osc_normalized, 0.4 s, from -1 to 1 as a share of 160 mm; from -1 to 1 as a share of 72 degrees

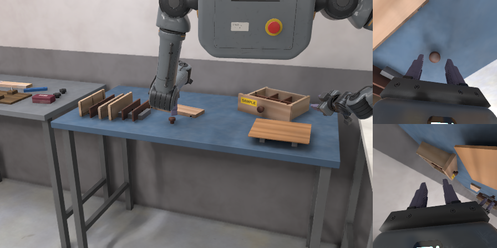R 356 -280 152, 90 33 -29, -44 59 -68, 40. L 408 350 63, 1 0 -100, -91 -40 -1, 55. Base. Camera -1215 -5 654, 91 16 -37, 17 -98 -1

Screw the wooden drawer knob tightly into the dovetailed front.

[0.000, 0.000, 0.000, 0.000, 0.000, 0.000, 0.15, -0.006, 0.015, -0.005, 0.001, 0.005, 0.005, -0.17, 0.000, 0.000, 0.000]
